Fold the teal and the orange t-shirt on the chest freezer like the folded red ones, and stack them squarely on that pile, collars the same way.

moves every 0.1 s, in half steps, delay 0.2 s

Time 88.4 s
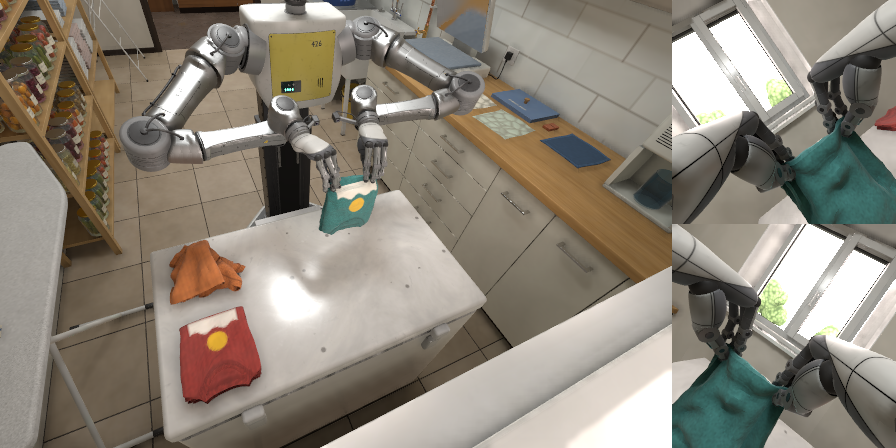C548 R505637409538582458549443434002t517539635i526556636m508558637r489552631e393617413 L530637420507582444482556581001t517459635i526443637m507441638r489448631e606608496

Rt507548473 Lt507453473
R500498496t507548473 L500496496t507453473
R502496483498500499500t507548473 L504496484498500499500t507453473
R504494471t507548473 L506496471t507453473
R507494463496500498500t507548473 L506494462496502498500t507453473e498490495
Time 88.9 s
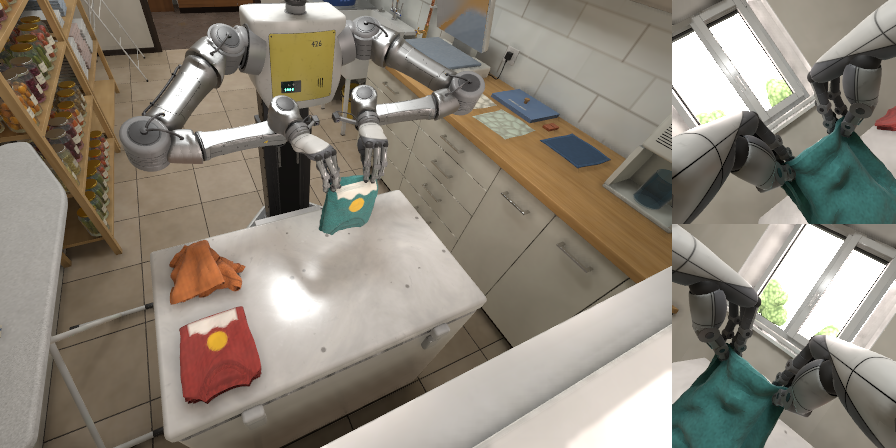C548 R506637409538582458549443434002t517539635i526556636m508558637r489552631e392617413 L530637420507582444482556581001t517459635i526443637m507441638r489448631e606608496

R507494456495500497500t507548473 L507492456495502497500t507453473e496488491
R507492452495500497500t507548473 L508492453494500499500t507453473e494494490
R509492448495500497500t507547473 L509492448494500499500t507453473e491494487
R510492445495500497500t507547473 L510490445495500497500t507453473
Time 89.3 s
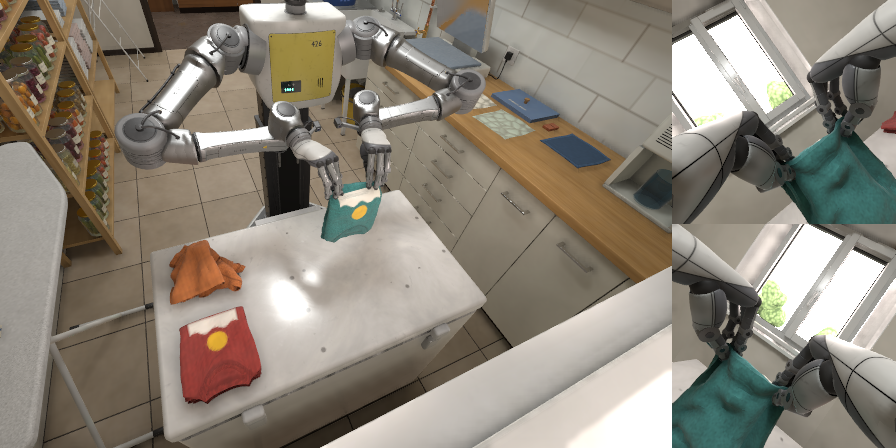C548 R507636400539581456548442435002t517539635i526556636m508558637r489552631e390615413 L531636411508581442484558580001t517459635i526442637m507441638r489448631e605606495

R510492440495500497500t507547473e499486497 L510490440495500497500t507453473
R510490437495500497500t507547473 L511490438494500499500t507453473
R510490437493500496500t507547473 L511490438492500498500t507454473
R510490440493500496500t507547473 L511490438492500498500t507454473e483500480
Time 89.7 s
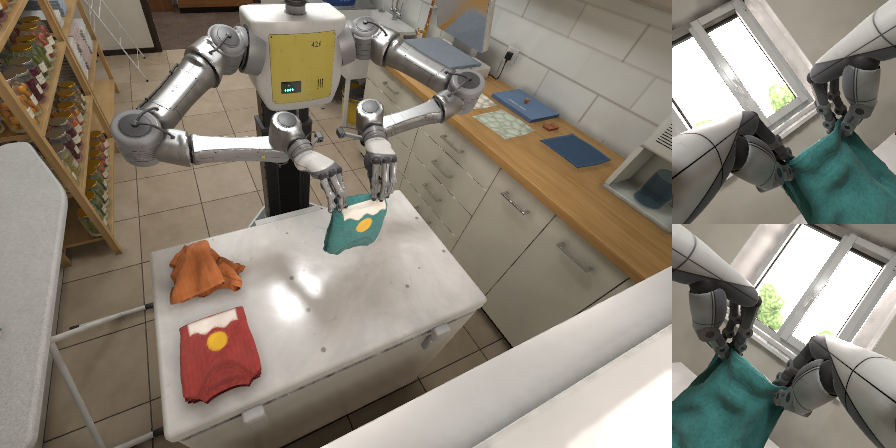C548 R509635389540579454547439437002t517539635i526556636m508558637r489552631e389612413 L533635400509579440485561578001t517459635i526442637m507441639r489448631e603605491

R510492440495500497500t507547473 L511490438494500499500t507454473e481494477
R510492440495500497500t507547473 L510492440495502497500t507454473e483496480
R509492442493500496500t507547473 L510492445493502496500t507454473e480504478
R509490446t507547473 L509490448492500498500t507454473e478506477
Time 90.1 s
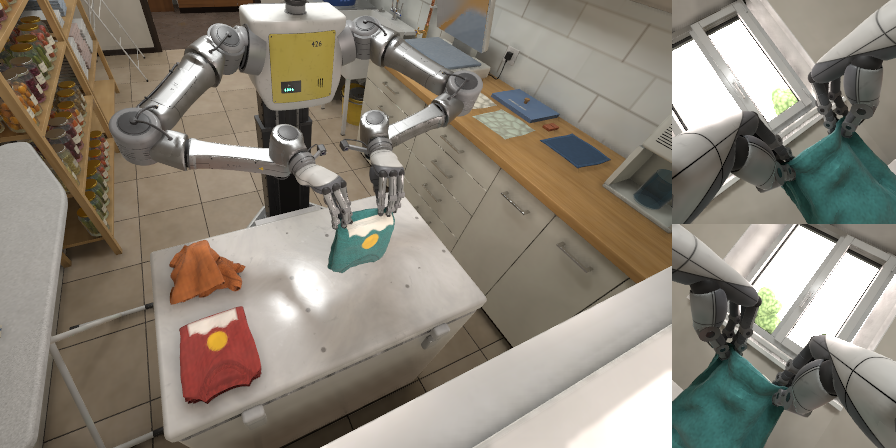C548 R511633375541577450546436439001t517540635i526556636m508558637r489552631e390611412 L536633386510577436485564575001t517459635i526442637m507441639r489448631e599604487

R508492453495500497500t507547473 L508492453t507454473
R508492457495500497500t507547473 L508492457496500500500t507454473
R507494465496500498500t507547473 L507492463495500497500t507454473
R506494471496500498500t507547473 L507494470t507454473
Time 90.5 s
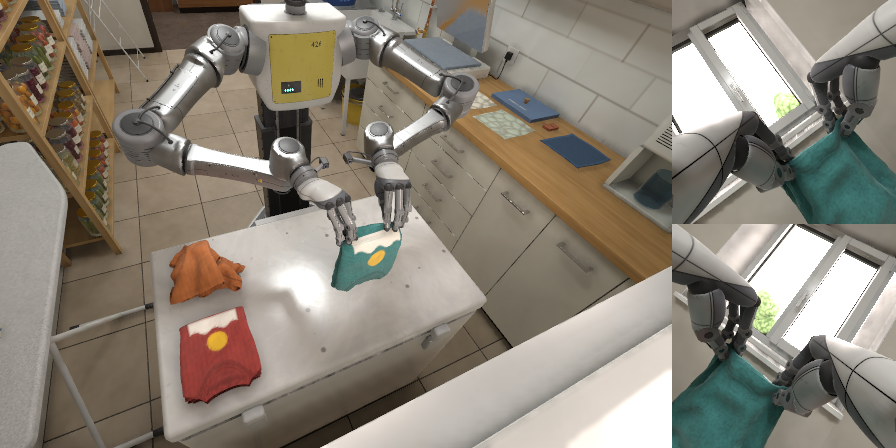C548 R514631360543574447545432442001t517540635i526556636m508559637r489552631e393611412 L538631371511574434487567573001t517459635i526442637m507441639r489448631e595604483

R505496482t507547473e511498497 L504496484t507454473
Rt507547473e508498497 L502496496497500501500t507454473
Rt507547473 Lt507454473
R500496504t507547473 Lt507454473
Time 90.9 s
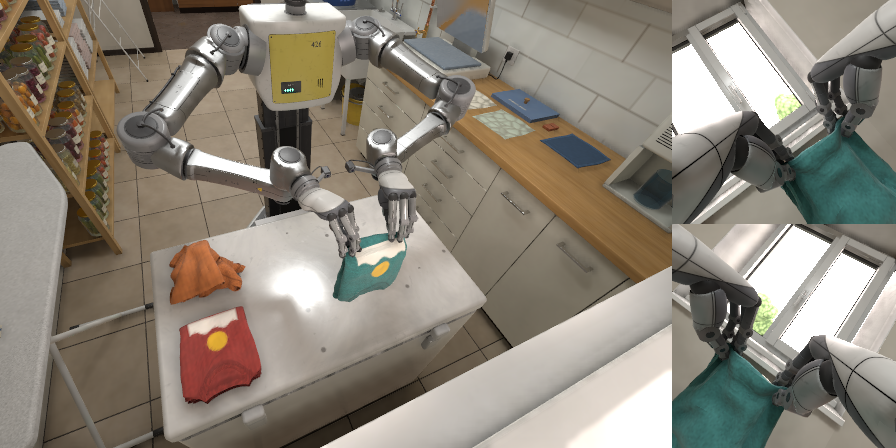C548 R515631353543572446545431443001t517540635i526556636m508559637r489552631e395612411 L540631364512573432487569571001t517459635i526442637m507441639r489448631e592605480

Rt507547473 Lt507454473
Rt507547473 L501498503t507454473
Rt507547473 Lt507454473
Rt507547473 Lt507454473 B500496500
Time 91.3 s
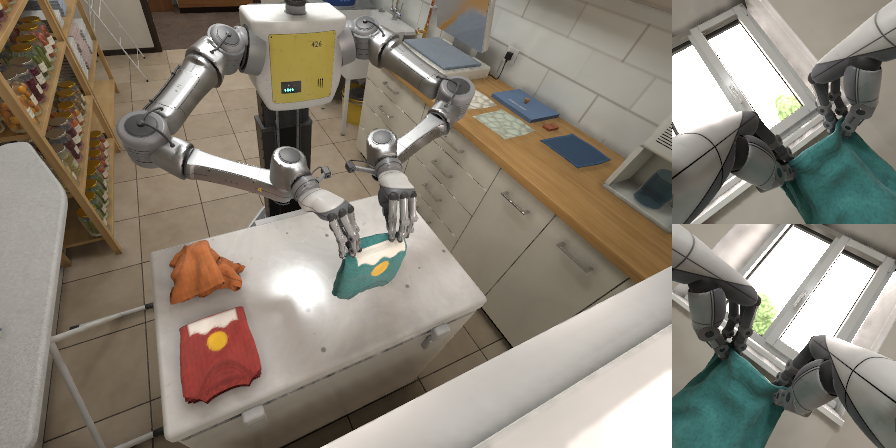C548 R515631353543572446544431443001t517540635i526556636m508559637r489552631e395612411 L539630364512572432487569571001t517459635i526442637m507441639r489448631e592605480

Rt507547473 Lt507454473 B502487500
Rt507547473 Lt507454473 B503476500
Rt507547473 Lt507454473 B504467500
Rt507547473 Lt507454473 B505459500
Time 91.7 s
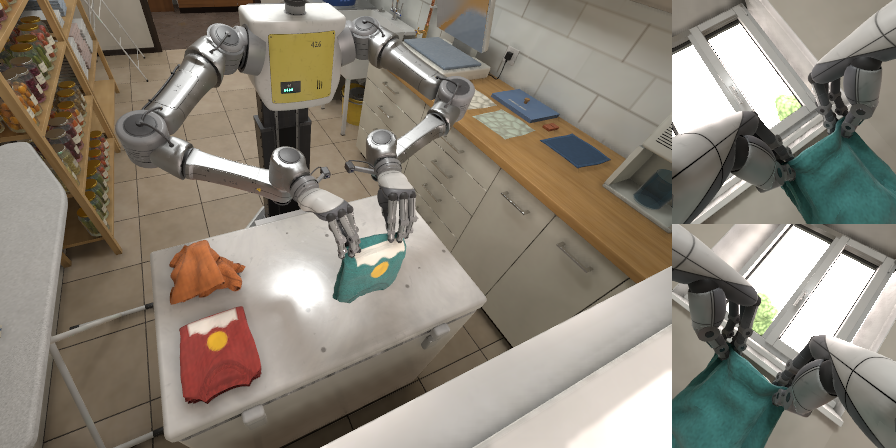C548 R514630352543572446545431443001t517540635i526556636m508559637r489552631e393612410 L539630363512572431487570571001t517459635i526442637m507441639r489448631e590605479

Rt507547473 Lt507454473 B506451500
Rt507547473 Lt507454473 B507444500
Rt507547473 Lt507454473 B508440500
Rt507547473 Lt507454473 B508438500
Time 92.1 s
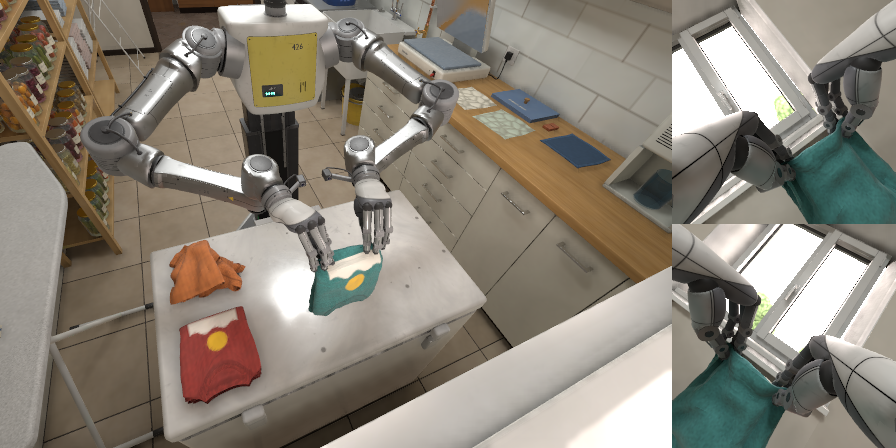C548 R498631342543572446544431443001t517540635i526556636m508559637r489552631e378612401 L523630354512572432487569571001t517459635i526442637m507441639r489448631e575605470

Rt507547473 Lt507454473 B508435500
Rt507547473 Lt507454473 B508435500
Rt507547473 Lt507454473 B508437500
Rt507547473 Lt507454473 B507440500
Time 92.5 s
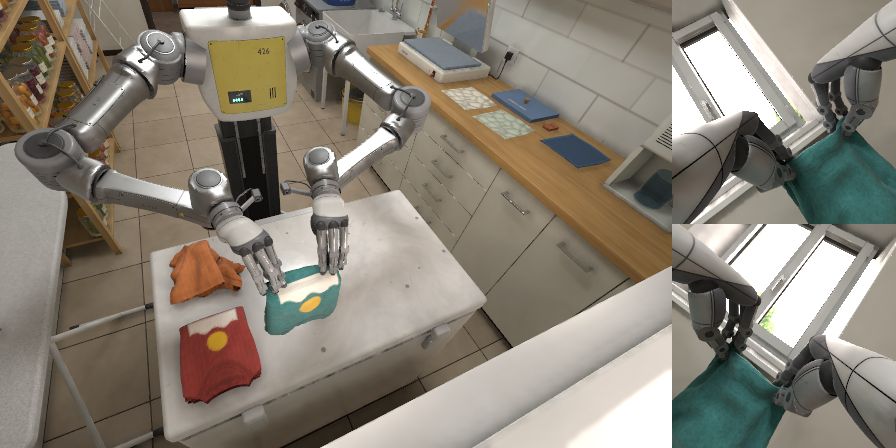C548 R478631330543572446544431443001t517540635i526556636m508559637r489552631e354612386 L502631341512572432487569571001t517459635i526442637m507441639r489448631e552605455

Rt507547473 Lt507454473 B507444500
Rt507547473 Lt507454473 B506450500
Rt507547473 Lt507454473 B505457500
Rt507547473 Lt507454473 B504466500
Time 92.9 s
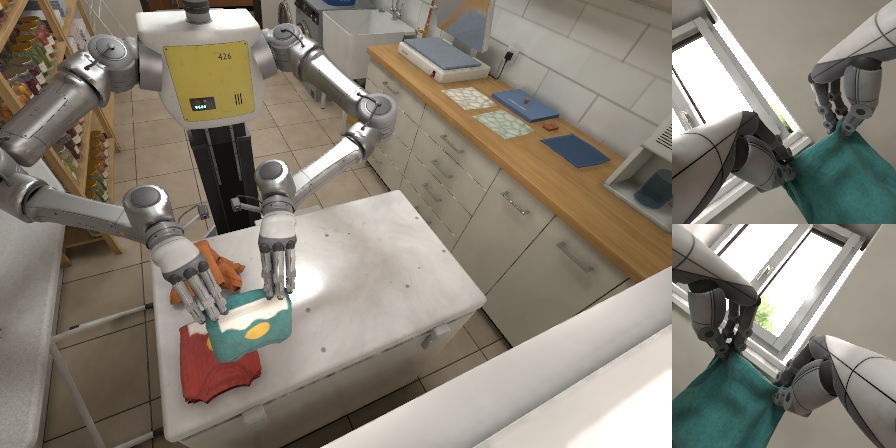C548 R451631313543572446544431443001t517540635i526556636m508559637r489552631e331612372 L476631325512572432487569571001t517459635i526442637m507441639r489448631e529605441

Rt507547473 Lt507454473 B503475500
Rt507547473 Lt507454473 B502485500
R504496506497500501500t507547473 Lt507454473
Rt507547473 Lt507454473
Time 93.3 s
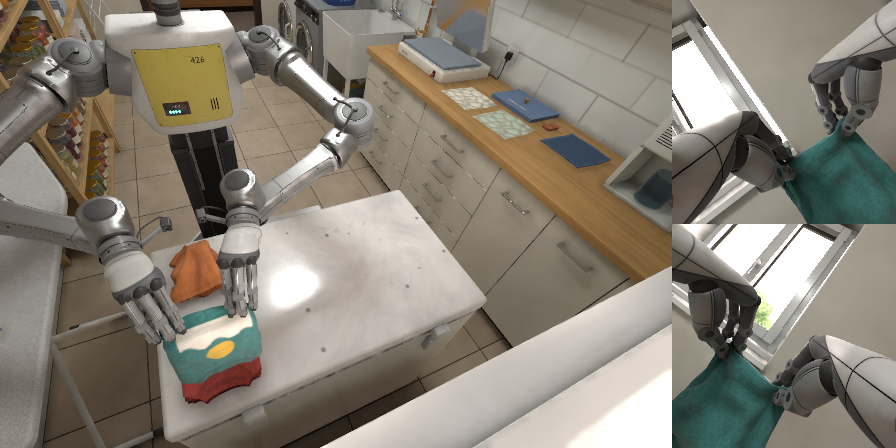C548 R438631305544572446544431443001t517540635i526556636m508559637r489552631e318612364 L462631316512572432487569571001t517459635i526442637m507441639r489448631e516605433

Rt507547473 Lt507454473
R499498502t507547473 Lt507454473
Rt507547473 Lt507454473
Rt507547473 Lt507454473
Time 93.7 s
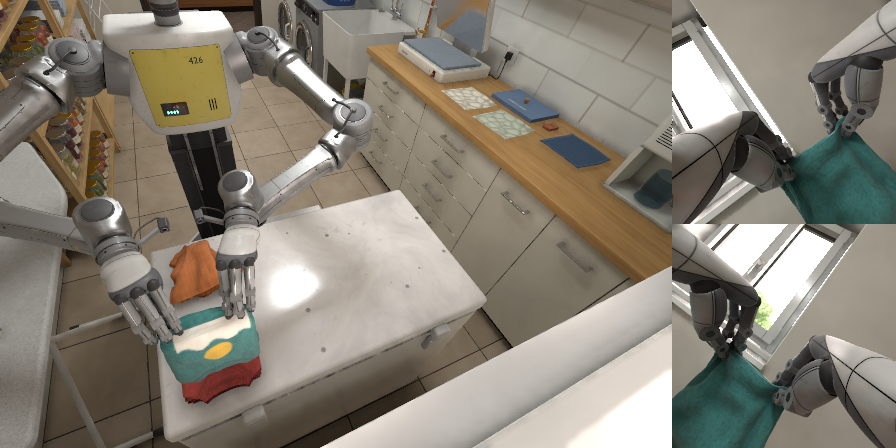C548 R438630305543572445545430444001t517540635i526556636m508559637r489552631e317612363 L462630316512572432487569571001t517459635i526442637m507441639r489448631e515605432

Rt507547473 Lt507454473
Rt507547473 Lt507454473
Rt507547473 Lt507454473
Rt507547473 Lt507454473
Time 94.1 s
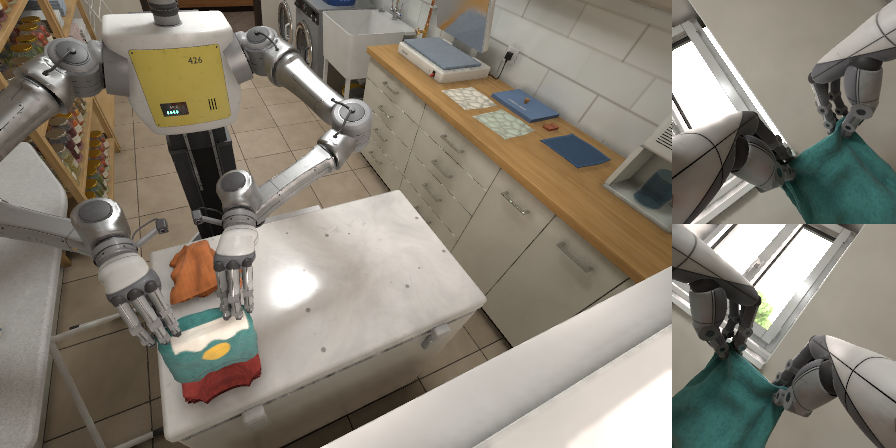C548 R437631305543572445544430444001t517540635i526556636m508559637r489552631e317612363 L461631316512572432487569571001t517459635i526442637m507441639r489448631e514605432

Rt507547473 Lt507454473
Rt507547473 Lt507454473
Rt507547473 Lt507454473
R502498501t507547473 L502498501t507454473
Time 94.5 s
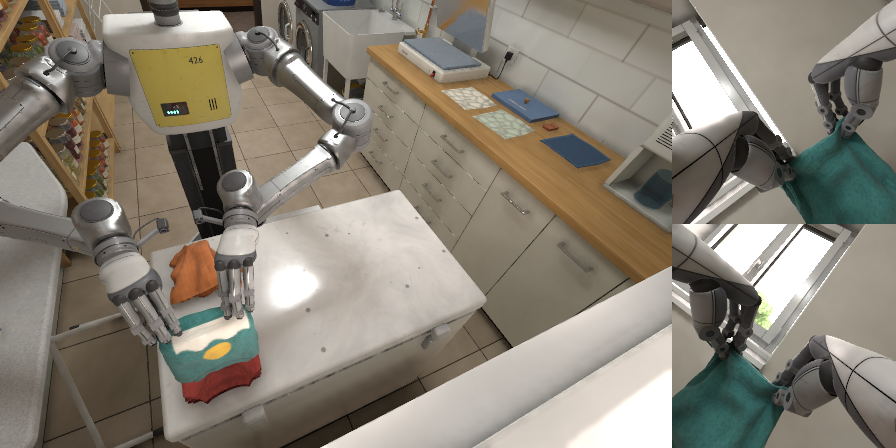C548 R437631305543572445545430444001t517540635i526556636m508559637r489552631e317612363 L462630316512572432487569571001t517459635i526442637m507441639r489448631e514605432

R503502495498500499500t507547473 L503502495498500499500t507454473
R503506486496500498500t507547473 L503506486496500498500t507454473
R504508479495500497500t507547473 L503510481495500497500t507454473
R505510478495500497500t507547473 L504512479495500497500t507454473
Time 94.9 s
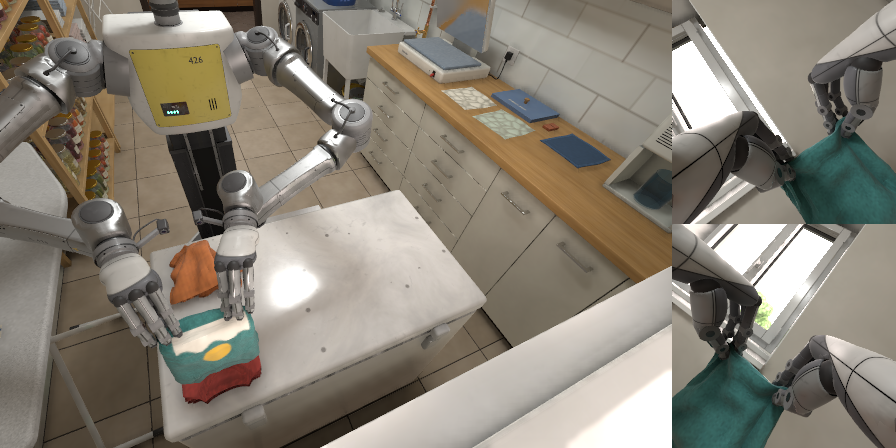C548 R438631304543571445544430444001t517540635i526556636m508559637r489552631e317613363 L462631315512572431487570571001t517459635i526442637m507441639r489448631e514606432

R506514479495500497500t507547473 L506514479494500499500t507454473
R506516480492500498500t507547473 L506516479492500498500t507454473
R506520480492498498500t507547473 L506518480493500496500t507454473
R505522482493498496500t507547473 L504522484493500496500t507454473e480522490
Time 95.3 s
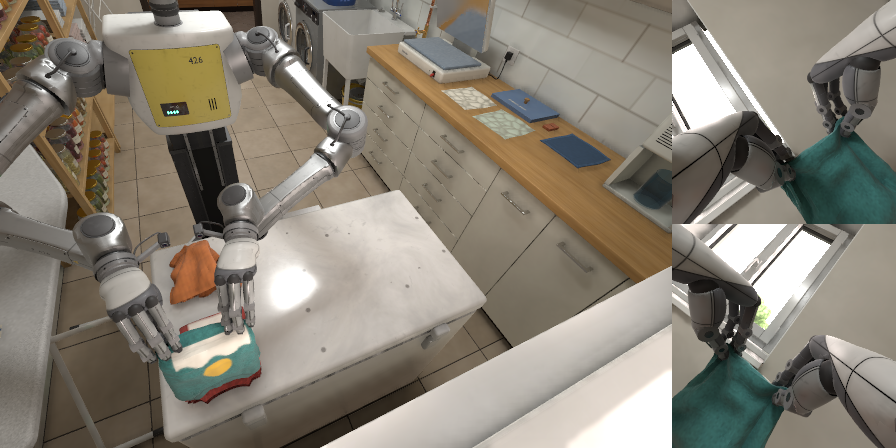C548 R439634299545569443543427446001t517540635i526556636m508559637r489552631e319617363 L463634310513569429488572568001t517459635i526442637m507441639r489448631e511610430

R503524486493500496500t507547473 L504524488490500497500t507454473e483524494
R502526492491500495500t507547473 L504528493490498497500t507454473
R504530497491500495500t507547473e518546514 L502532496493500496500t507454474
R501536498493500496500t507547473e517544515 L503534499493500496500t507454474
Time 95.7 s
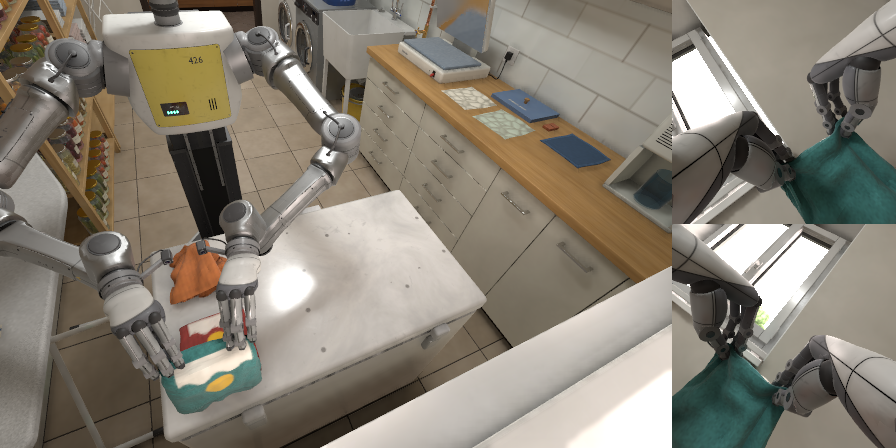C548 R440639294546565440542424451001t517540635i526556636m508559637r489552631e322625365 L464639305515565425490576564001t517459635i526442637m507441639r489448631e508614429

R501536503493500496500t507547473e516546517 L501536503493500496500t507454474
R498536508493500496500t507547473 L498536508493500496500t507454474
R495530518t507547473 L496530516t507454474
R490524524t507547473 L492526525t507454474
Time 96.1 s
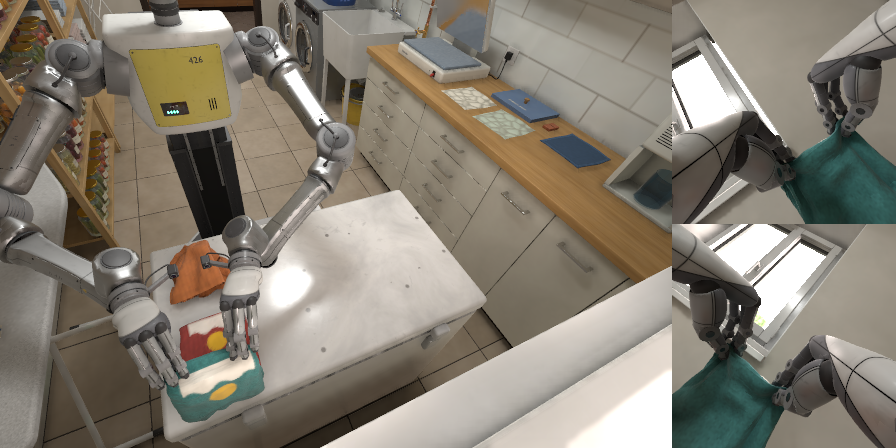C548 R440647293548560436540420455001t517540635i526556636m508559637r489552631e324634369 L464647304517560422492580560001t517459635i526442637m507441639r489448631e505621429

R489520530500500500500t507547473 L487520529499500502500t507454474
R486520531t507547473 L488518532501500503500t507454474
R489516530502500501500t507547473 L489518530504500502500t507454474m498522488e504508506
R489516526504500502500t507547473 L491516527t507454474e503504504
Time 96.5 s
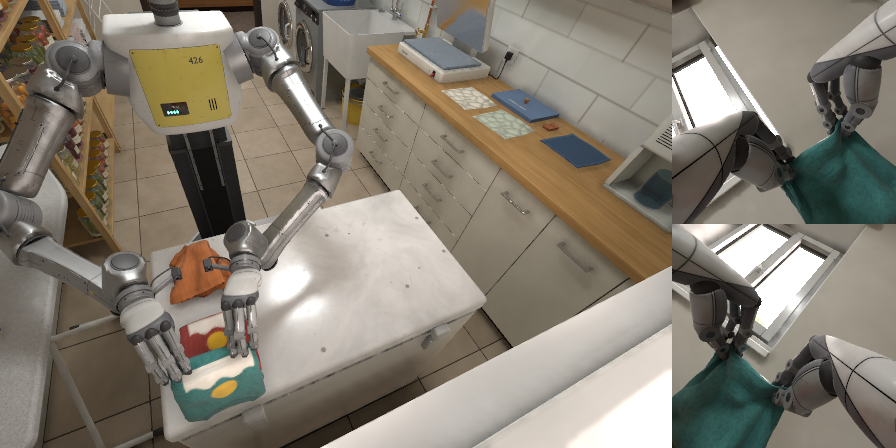C548 R438653297548559435539419456001t517540635i526556636m508559637r489552631e322640372 L462653308517559421492581558001t517459635i526442637m507441639r489448631e505627431

R490512524504500502500t507547473 L490514524502500501500t507454474
R490512524504500502500t507547473e490498502 L490514524504500502500t507454474
R492510525504500502500t507547473 L490510524504500502500t507454474
R493506523t507547473 L493506523t507454474
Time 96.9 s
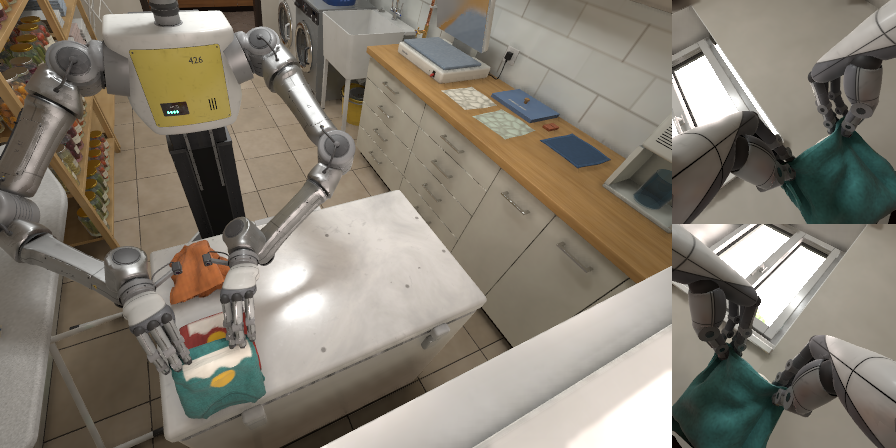C548 R435657302548561436540421454001t517540635i526556636m508559637r489552631e318642374 L460657314517561422491579560001t517459635i526442637m507441639r489448631e506628433

R493506519502500501500t507547473 L494504520502500501500t507454474
R495502513t507547473 L495504513t507454474
Rt507547473 Lt507454474
Rt507547473 Lt507454474
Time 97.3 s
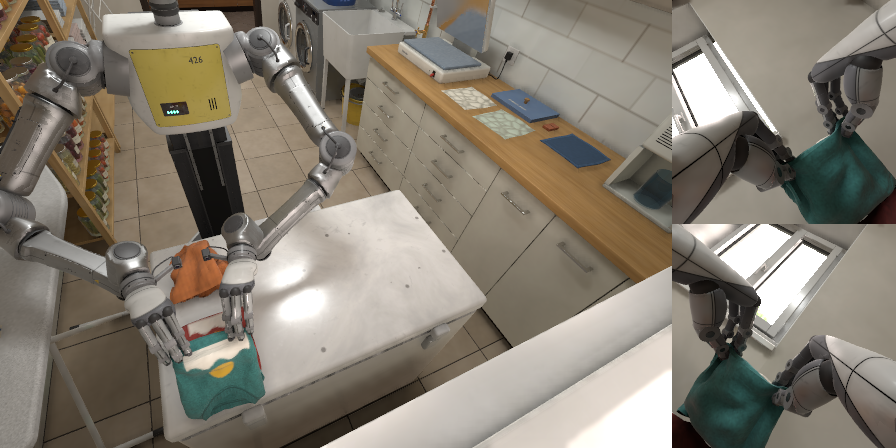C548 R434660307547562438541422452001t517540635i526556636m508559637r489552631e315642375 L458660318516562424491578562001t517459635i526442637m507441639r489448631e507630435

Rt507547473 Lt507454474
R500498504t507547473 L500496504t507454474
Rt507547473 Lt507454474
Rt507547473 Lt507454474
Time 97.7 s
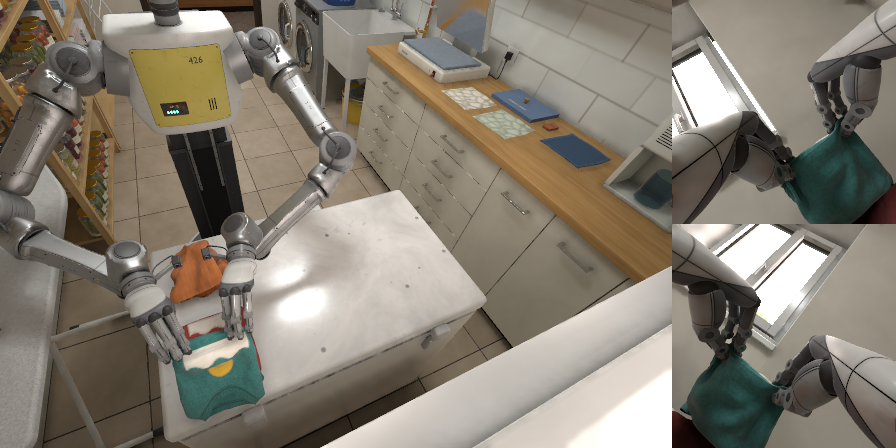C548 R433660307547563438541422452001t517540635i526556636m508559637r489552631e315642375 L458660318516563424490578562001t517459635i526442637m507441639r489448631e507630435

Rt507547473 L501498503t507454474
Rt507547473 Lt507454474
Rt507547473 Lt507454474
R499500506502500501500t507547473 L498502508502500501500t507454474
R496504512504500502500t507547473 L495504513504500502500t507454474
R494506517504500502500t507547473 L494506515504500502500t507454474
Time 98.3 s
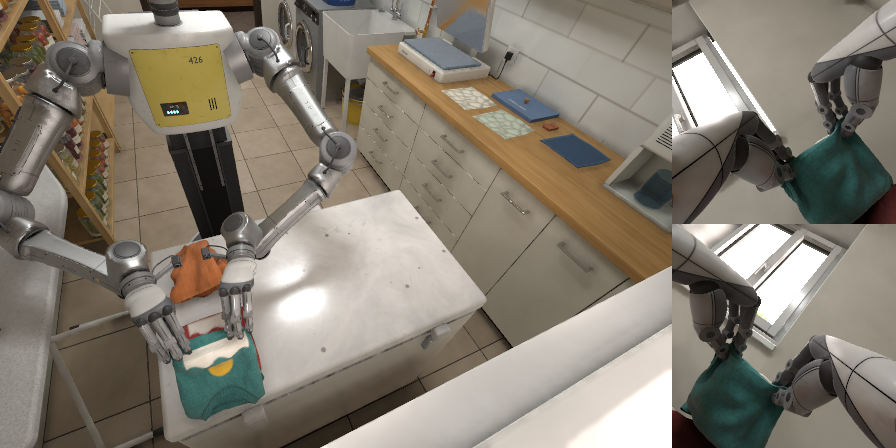C548 R433660308547563438541422452001t517540635i526556636m508559637r489552631e315642375 L457660319516563424490578562001t517459635i526442637m507441639r489448631e507630435

R493508519504500502500t507547473 L493508519504500502500t507454473
R492510520505500503500t507547473 L494512521505500503500t507454473e502500501
R491512522507500504500t507547473 L494514521505500503500t507454474
R491514522507500504500t507547473e492492498 L491514522507500504500t507454474
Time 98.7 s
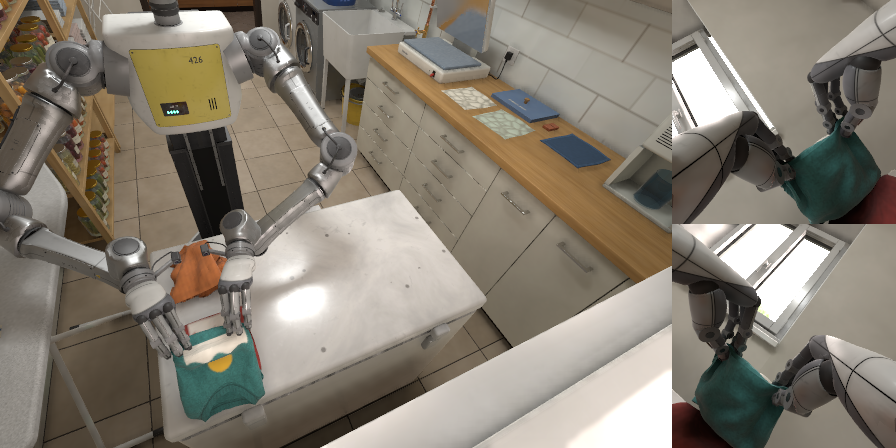C548 R432662311546566440542425449001t517540635i526556636m508559637r489552631e313642376 L456663322515566426489575565001t517459635i526442637m507441639r489448631e508631436

R492516525507500504500t507547473 L490516524509500505500t507454473
R491516527507500504500t507547473 L491518527508500502500t507454473
R488520528509498505500t507547473 L491520527510500503500t507454473
R489520526511498505500t507547473 L489520526511500505500t507454473
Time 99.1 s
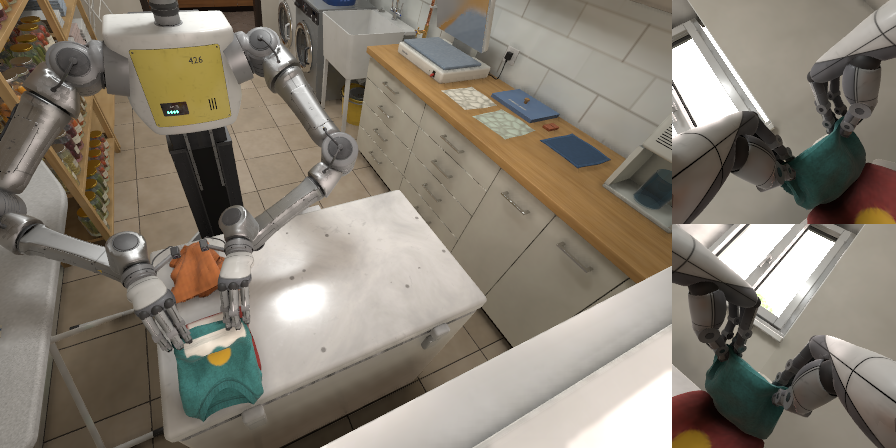C548 R430666316544570444544429445001t517540635i526556636m508559637r489552631e311641376 L454667327513570430487571569001t517459635i526442637m507441639r489448631e509632437

R489520526512500506500t507547473 L489520526511500505500t507454473
R491522527512500506500t507547473 L489522526511500505500t507454473e501502503
R491522527512500506500t507547473 L489522526512500506500t507454473
R490522524512500506500t507547473 L492522525513500505500t507454473
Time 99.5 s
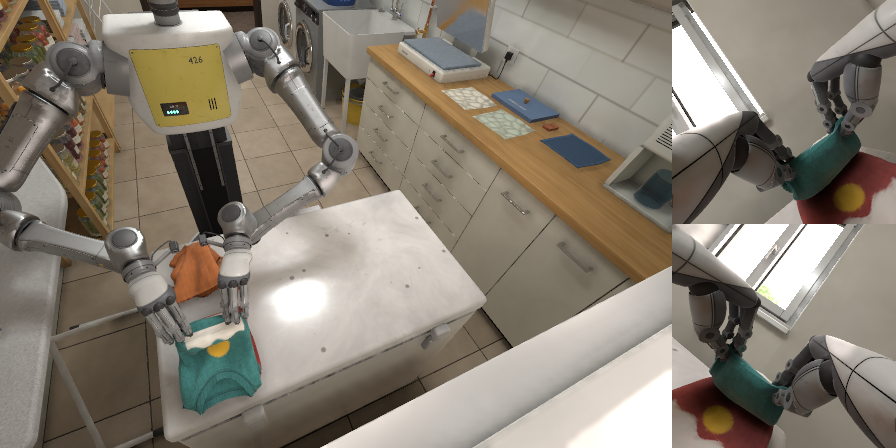C548 R427672321542576451547435440001t517540635i526556636m508559637r489552631e308640377 L451672332511576436485565575001t517459635i526442637m507441639r489448631e509634439

R490522524512500506500t507547473 L490522524513500505500t507453473
R491522522511500505500t507547473e498490495 L490522524512500506500t507453473
R492520520511500505500t507547473 L491520522511500505500t507453473
R494520520511500505500t507548473 L494520520509500505500t507453473
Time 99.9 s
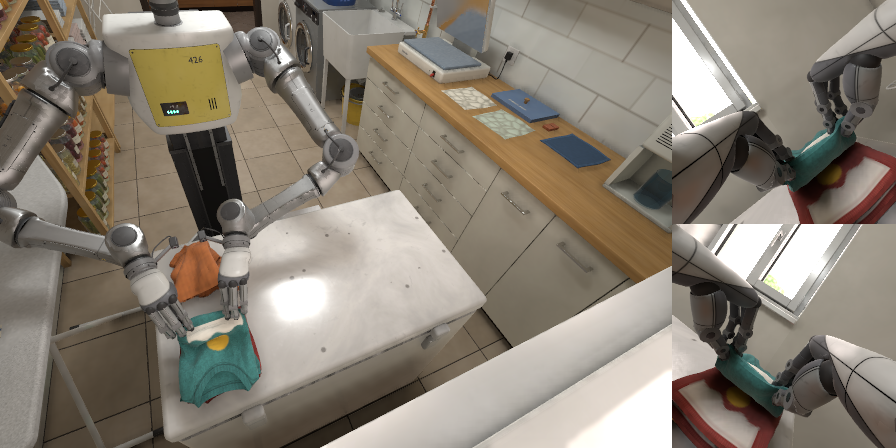C548 R425677326539582457549442435001t517539635i526556636m508558637r489552631e306639377 L449677337508582443483558580001t517459635i526442637m507441639r489448631e510635440

R494520517509500505500t507548473 L494520517509500505500t507453473
R494518517507500504500t507548473 L494518517509500505500t507453473
R494514515507500504500t507548473 L494516515507500504500t507453473e498500499
R495512513507500504500t507548473 L495512513505500503500t507453473
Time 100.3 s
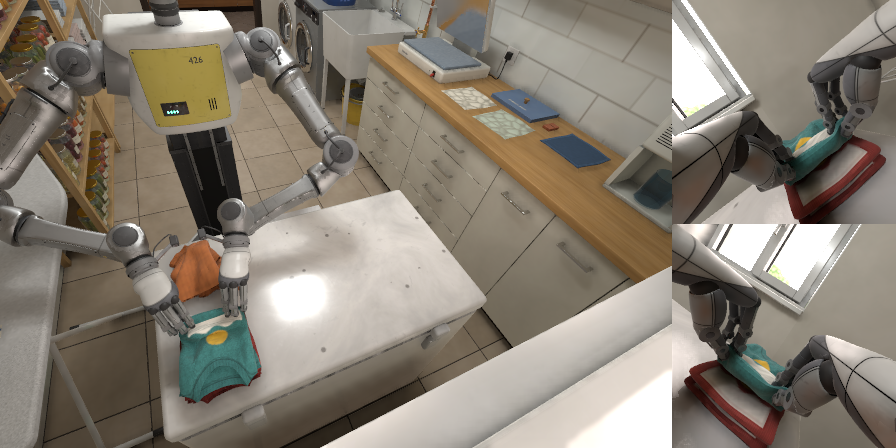C548 R423683330535586464551450430001t517539635i526556636m508558637r489552631e305638377 L447683341504586450480550584001t517459635i526442637m507441639r489448631e510637441

R496510512505500503500t507548473 L497510510505500503500t507453473
R498506508t507548473 L498506508t507453473
Rt507548473 Lt507453473
Rt507548473 Lt507453473
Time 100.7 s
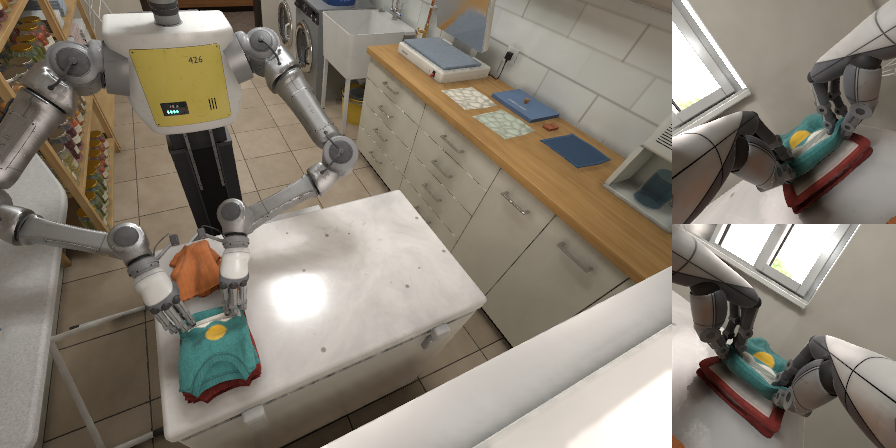C548 R422686333534588468552454428002t517539635i526556636m508558637r489551631e305638377 L446686344502588453479546586001t517459635i526442637m507441639r489448631e510637442

Rt507548473 Lt507453473
Rt507548473 Lt507453473
Rt507548473 Lt507453473
Rt507548473 Lt507453473
Rt507548473 Lt507453473
Rt507548473 Lt507453473
Rt507548473 Lt507453473
Rt507548473 Lt507453473
Rt507548473 Lt507453473
Rt507548473 Lt507453473
Rt507548473 Lt507453473
Rt507548473 Lt507453473
Rt507548473 Lt507453473
Rt507548473 Lt507453473
Rt507548473 Lt507453473
Rt507548473 Lt507453473
Rt507548473 Lt507453473
Rt507548473 Lt507453473
Rt507548473 Lt507453473
Rt507548473 Lt507453473
Rt507548473 Lt507453473
Rt507548473 Lt507453473
Rt507548473 Lt507453473
Rt507548473 Lt507453473
Rt507548473 Lt507453473
Rt507548473 Lt507453473
Rt507548473 Lt507453473
Rt507547474i491471485 Lt507453474
R501496503504500502500t505539481i493478490m498487493r500504501 L501498503504500500500t505462480i494523489m498515490r500497500
R500494504509500505500t501515494i497497497m499501497r500509500 L500494504510500503500t501486494i498503497m499500495r500487501
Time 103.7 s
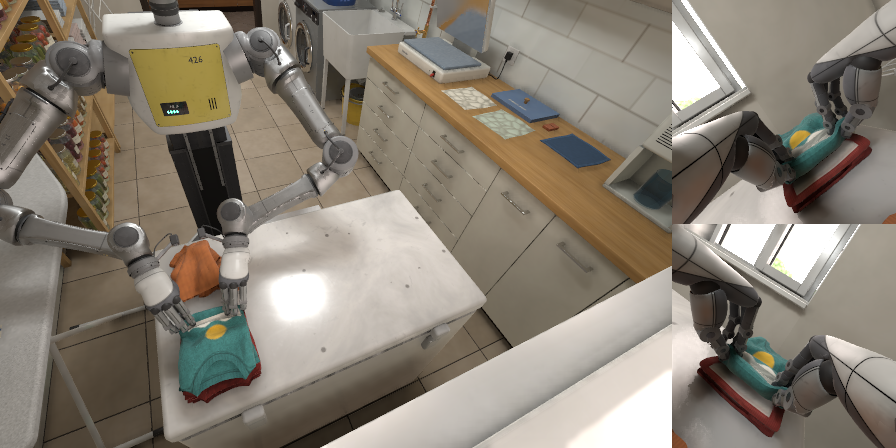C548 R422686333534588468552454428002t517539635i526556636m508558637r489551631e305638377 L446686344502588453479546586001t517459635i526442637m507441639r489448631e510637442

R496494507516500508500t499493499i499514500m499514499r500521502 L500492509514500507500t498509499i500486500m500486499r500482501
R495494509521500511500t498488499i500518500m499515499r500515500 L499494511521500511500t498514500i499486499m500485499r500481501
R497492510525500513500t498485500i499517498m499513499r500510499 L499494511526500511500t497517500i499485498m500487498r500490499e508464484
R495494509528500515500t499491500i499509499m500506499r500505499 L499494511528500512500t498510500i499493499m500495498r500495499e507458481
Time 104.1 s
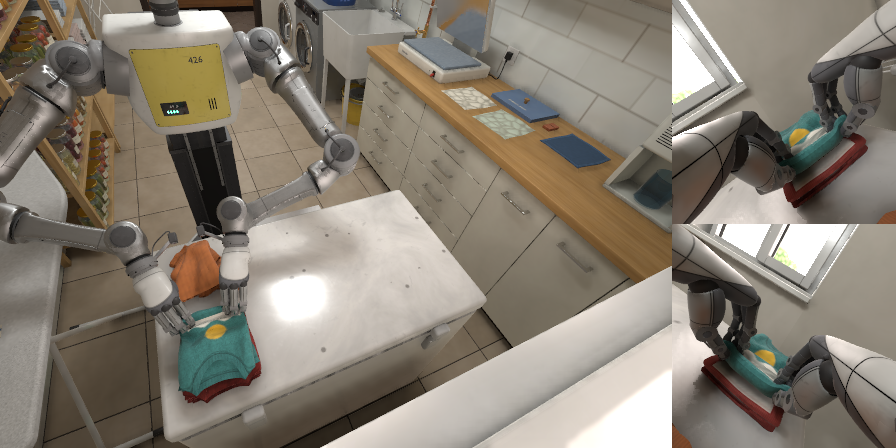C548 R421685334530592476554463424011t516538634i525564636m507567636r489566632e305634375 L446685345499592461478537590011t517461634i526435636m507433637r489434632e510635441

R495494509528500515500t500498500i499501499m500501500r500504500 L499492511529500513500t500502500i500498500m500500499
R495492511529500513500e519438472 L499492511529500513500
R494492512528500512500 L498492513528500512500i500502500
R495492511525500513500m500499500 L498492513526500511500
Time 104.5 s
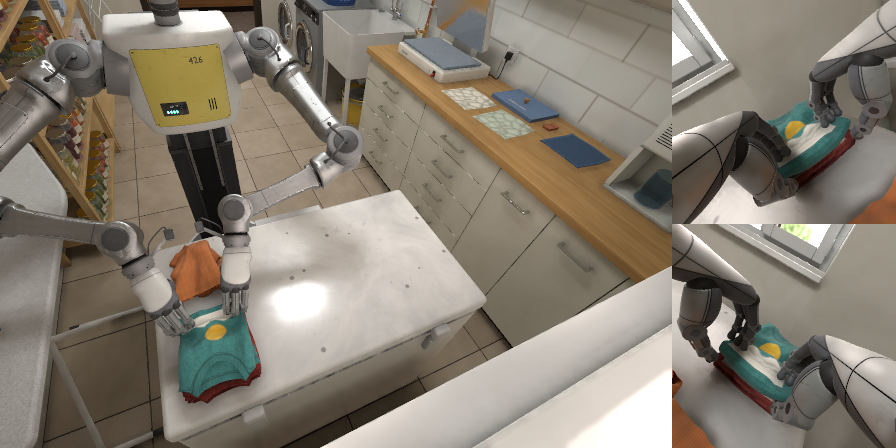C548 R420685336520598496556485419032t515527634i525575635m506575635r489574631e307623369 L445685348490598482475515596032t515474634i525425635m507425635r489426631e512627438

R495494511523500512500 L497496514522500509500
R495496513520500510500 L495496513518500509500
R494498515512500506500 L494496515512500506500
R494496517507500504500 L494498517507500504500
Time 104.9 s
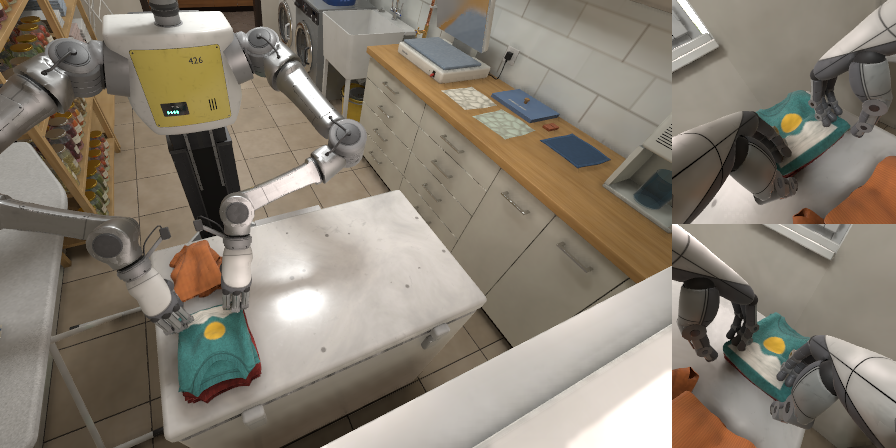C548 R418684339512598515557505418030t515527634i525574635m506574635r489574631e310613365 L444684351482598500475495597030t515473634i525426635m506426635r489426631e513621435

R493496519 L494498517
R495496518 L494496517
R495492518 L494492517
R494488517 L494488517e503490499
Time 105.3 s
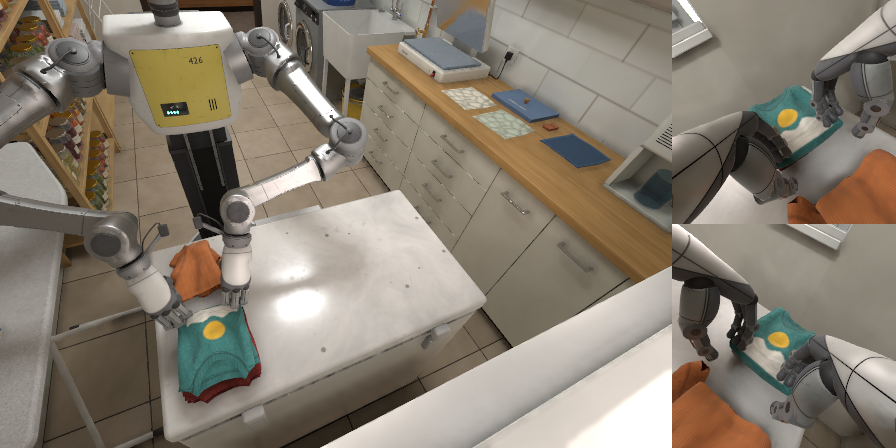C548 R417684342510598519557510418030t515527634i525574635m506574635r489574631e310610365 L442684354479598505475490596030t515473634i525426635m506426635r489426631e513620435

R494478517 L494478517
R494470517 L494468517
R494462517496500498500 L494462517498500499500
R493456519492500498500 L495458518495500497500
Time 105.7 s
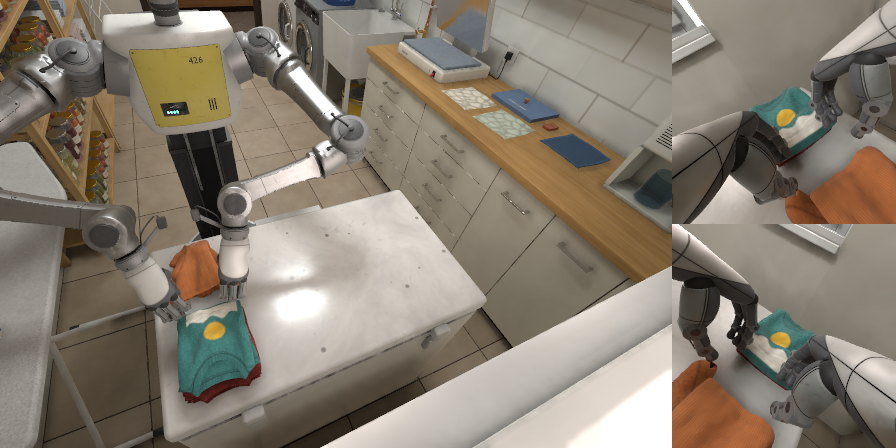C548 R415680345510598519557510418030t515527634i525574635m506574635r489574631e308609365 L441681357479598504475490596030t515473634i525426635m506426635r489426631e514618436

R493454519488500496500e487478503 L493456519489500495500
R496456516488500494500e487486504 L494456517486500493500
R497472510491500495500 L496470512489500495500
R499490506
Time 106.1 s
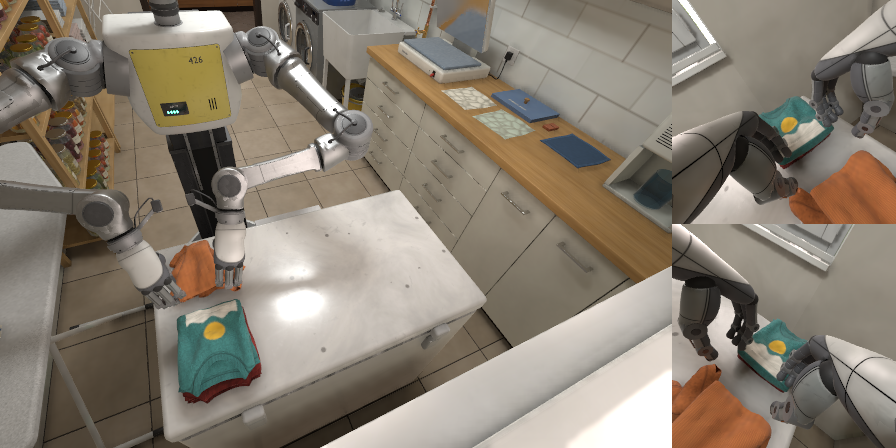C548 R414673348512598514557504418030t515527634i525574635m506574635r489574631e305605366 L439673360482598500475495597030t515473634i525426635m506426635r489426631e516615436

hold
hold
R495496504497494501500 L503496508500506500500
R491492509496486503500 L507492513499512497500
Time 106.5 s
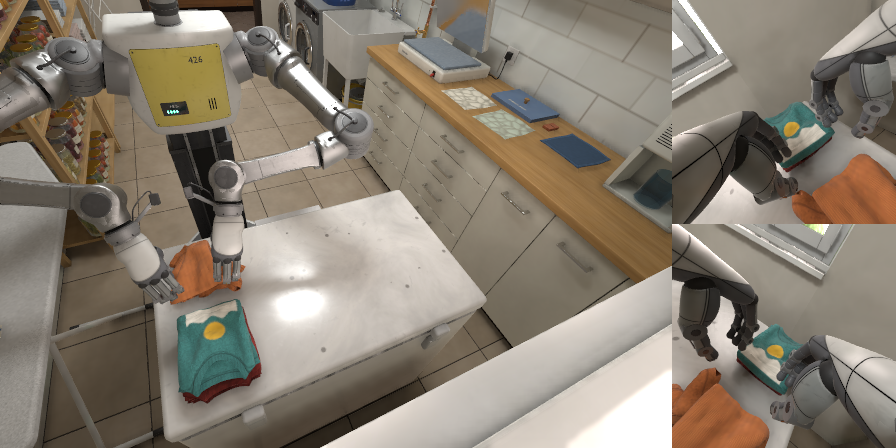C548 R413669349514599510557500418030t515527634i525574635m506574635r489574631e303604367 L439669361484599495475500597030t515473634i525426635m506426635r489426631e516614436

R486490509496482503500 L510492516500518496500
R486490509496480503500 L511492519501520494500
R485490512495478504500 L513492518501522494500e520476515
R482488513494476504500 L512494520499526493500e520472515
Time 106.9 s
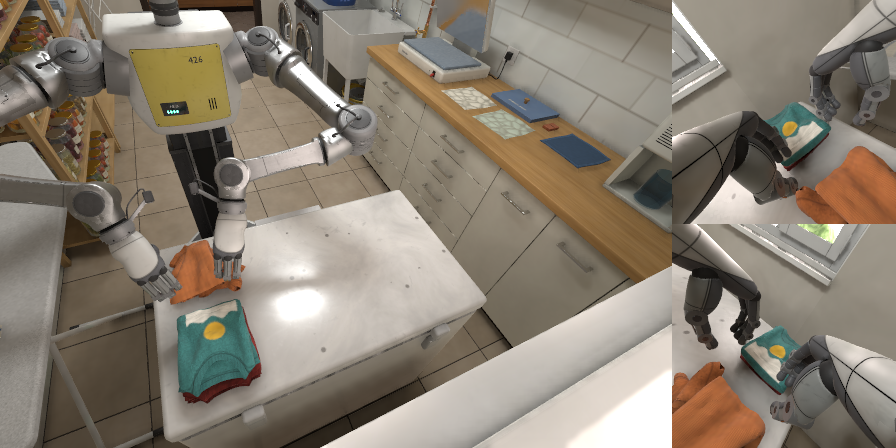C548 R411668350512599509565499424030t515527634i525574635m506574635r489574631e301602367 L441668363486599497485501599030t515473634i525426635m506426635r489426631e519612438

R481488515493472505500 L513494522499528493500
R481488515495470506500 L514492525499528493500
R480488517495470506500 L514494525500530491500
R482490518493468505500 L514494525500532491500
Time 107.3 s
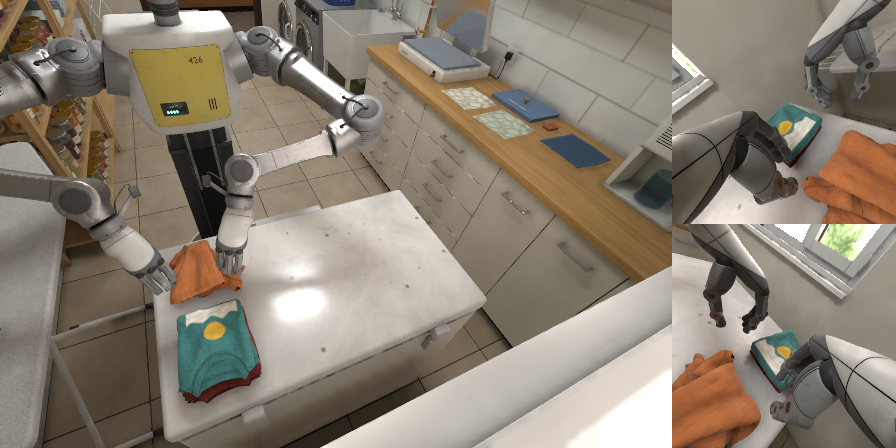C548 R407666352507600505579498438030t515527634i525574635m506574635r489574631e297597369 L444667367491600499504502600030t515473634i525426635m506426635r489426631e523607442

R484492519493468505500 L512494524500532491500
R483494520495468506500 L511498526502532492500
R483496520495466504500e495466504 L513500527500534496500
R485498521497466501500e500466504 L511498526498534499500
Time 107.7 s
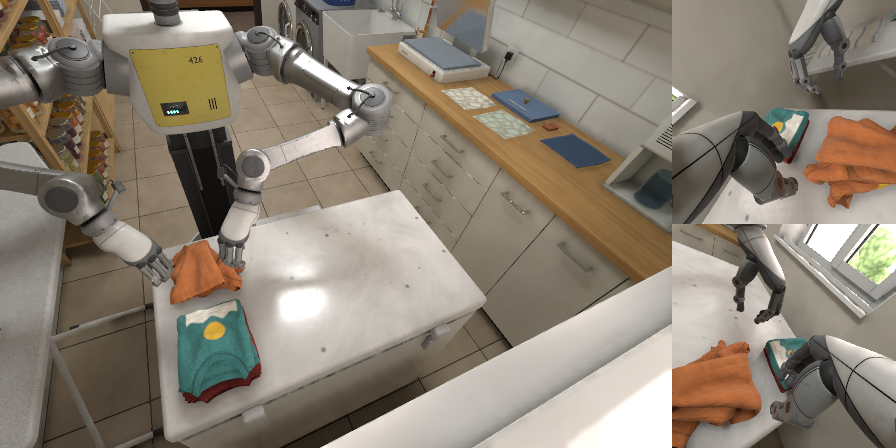C548 R403664356501600501591499459030t515527634i525574635m506574635r489574631e293590371 L446667372498600500529500596030t515473634i525426635m506426635r489426631e527601446

R486498522500466500500 L511500526500534500500
R486498522502466501500 L510502525502534501500
R489498521502468501500 L509504522502532501500
R489498521500470500500 L510506521500530500500e504462506
